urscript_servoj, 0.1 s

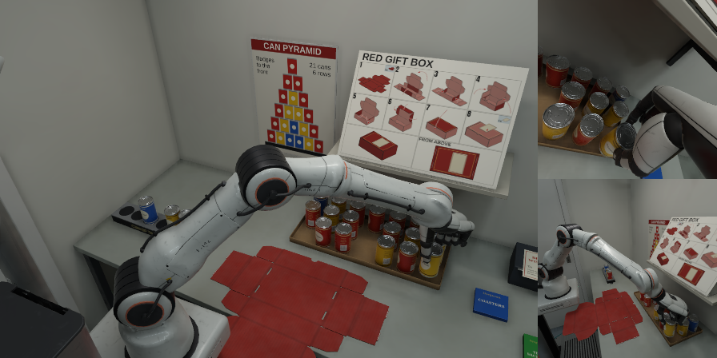R joints 50 44 75 24 38 -64, 608 -531 132, -1 0 -100, 94 -35 -1, 28, tips 21 34 176, 22 101 178, 9 64 89, -14 60 80, -31 59 72. Torso joints 525. Base. Camera -332 -517 1011, 72 38 -58, 42 -90 -6
servoj([0.8785, 0.7739, 1.3055, 0.4114, 0.6548, -1.1124])
rq_move(203)
set_thumb([0.021, 0.034, 0.176])
set_index([0.022, 0.101, 0.178])
set_middle([0.009, 0.064, 0.089])
set_ring([-0.014, 0.060, 0.080])
set_little([-0.031, 0.059, 0.072])
set_torso([0.525])
set_base([0.000, 0.000, 0.0000])

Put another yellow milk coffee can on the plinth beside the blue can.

servoj([0.9369, 0.8075, 1.2480, 0.4780, 0.8683, -1.4933])
rq_move(231)
set_thumb([0.024, 0.065, 0.167])
set_index([0.026, 0.071, 0.169])
set_middle([0.009, 0.064, 0.090])
set_little([-0.030, 0.059, 0.073])
